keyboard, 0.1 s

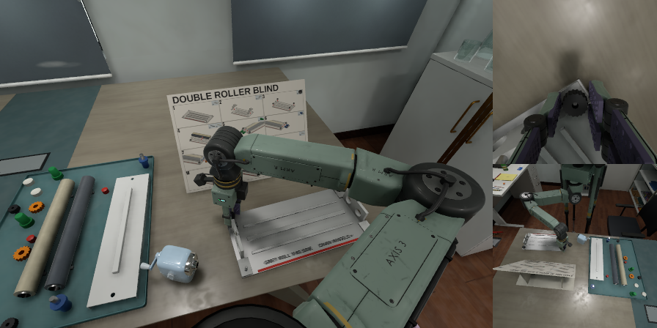R -44 563 369, 0 100 0, 27 0 96, 29. Base. Head 2 45. Camera 1345, 0 70 71, 100 0 0

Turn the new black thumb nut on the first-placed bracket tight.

> e12 x13
